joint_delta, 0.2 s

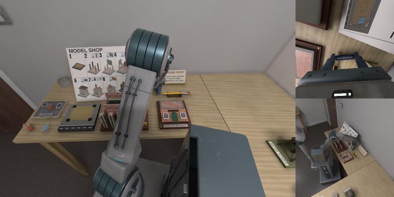R joints 106 29 18 97 -10 56 -122, 35 -519 32, 0 0 -100, 61 -79 0, 61. Torso joints 357. Base. Head -76 46. Camera -57 72 569, 17 -67 -72, -97 -24 0

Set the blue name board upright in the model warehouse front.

R500485493503510510524490 B500500500
